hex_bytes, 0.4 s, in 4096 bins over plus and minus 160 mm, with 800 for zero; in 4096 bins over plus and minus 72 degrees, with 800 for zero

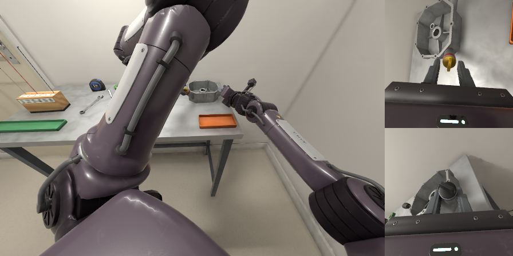R 154 323 608, -23 24 94, 81 59 5, 29. L -42 287 568, 45 70 55, 7 59 -81, 34. Camera 388, 0 69 72, 100 0 0

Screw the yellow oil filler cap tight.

8018027FF800800800FDA7FB7FE7F97FB7FF316B02
